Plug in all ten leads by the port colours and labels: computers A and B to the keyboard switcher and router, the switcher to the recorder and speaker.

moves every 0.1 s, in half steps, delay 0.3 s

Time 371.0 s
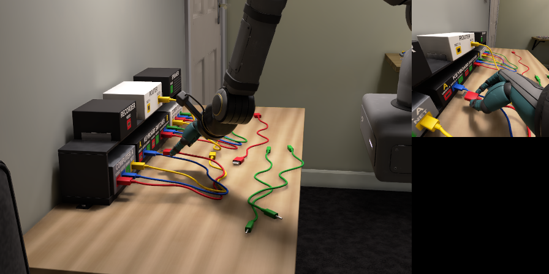C516 R482587535431571516522499598008t513525604i513552606m506538552e540485486

hold
hold
hold
R496498502499498503500
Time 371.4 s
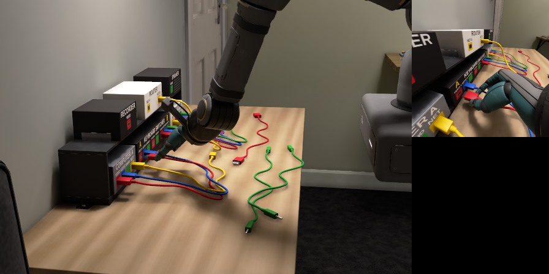C516 R475590536431570515520499598008t513525604i513552606m506538552e538490487

R495498502
R493500503497496503500
R493500503
R493500503499498503500
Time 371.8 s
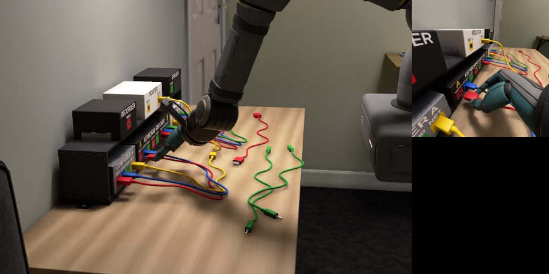C516 R475590536430570515520499598008t513525604i513553606m506538552e538490487

R495500502
R495500502
R494500501
R494500501
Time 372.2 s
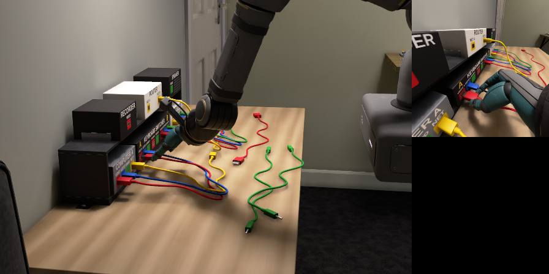C516 R473590536429569513518501598008t513525604i513553606m506538552e537490488

R494500501i502490497
Rt501510497i502488496
Rt501512496i502487495
Rt502514496i503485495
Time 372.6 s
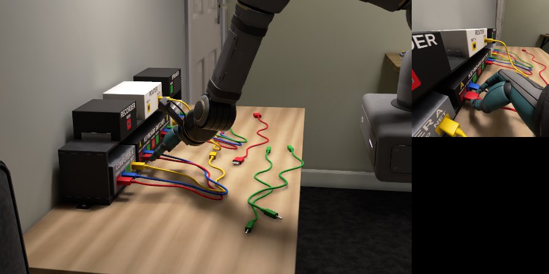C516 R473590536429569513518501598008t513525604i513553606m506538552e537491488

Rt502516495i503484494
Rt503517494i503483493
hold
R496500500t504525489i504475488m500500501
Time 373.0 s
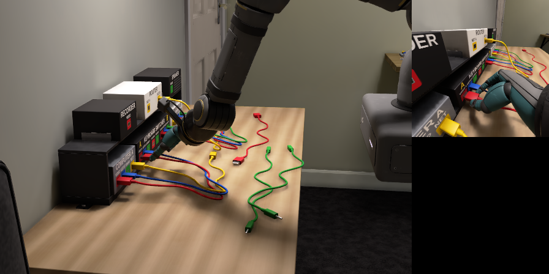C516 R472590536429569513518501598007t512525604i513552605m506538552e537491488

R493500499t505532485i506469483
R491500500
R488500499t505531485i506468483
R488502497m500500499
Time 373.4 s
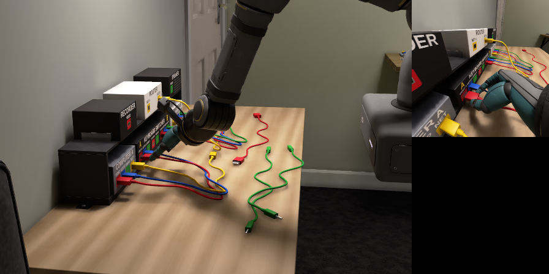C516 R472590536429569513518501598007t513526604i513552605m506538553e537491488

R486502498
R486502498
R483502497
R483502497
